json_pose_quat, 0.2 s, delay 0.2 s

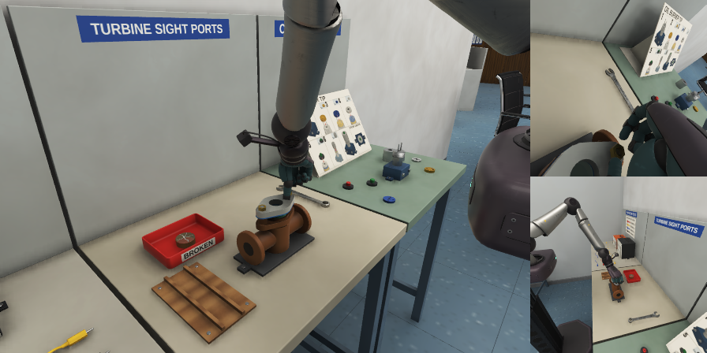R 538 -56 135, 0 0 -100, 48 -88 0, 14, tips 18 26 106, 17 68 108, 7 43 74, -10 40 66, -21 39 59. Base. Camera 121 543 505, 58 -71 -40, -78 -63 -1
{"arm": {"position": [0.538, -0.056, 0.135], "rotation": [0.001, 0.969, 0.245, 0.000], "gripper": 0.014, "thumb": [0.018, 0.026, 0.106], "index": [0.017, 0.068, 0.108], "middle": [0.007, 0.043, 0.074], "ring": [-0.010, 0.040, 0.066], "little": [-0.021, 0.039, 0.059]}, "base": [0.000, 0.000, 0.000]}

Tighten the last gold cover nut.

{"arm": {"position": [0.541, -0.054, 0.136], "rotation": [0.003, 0.704, 0.710, 0.001], "gripper": 0.015, "index": [0.017, 0.067, 0.108], "middle": [0.007, 0.043, 0.073], "ring": [-0.010, 0.040, 0.065]}}
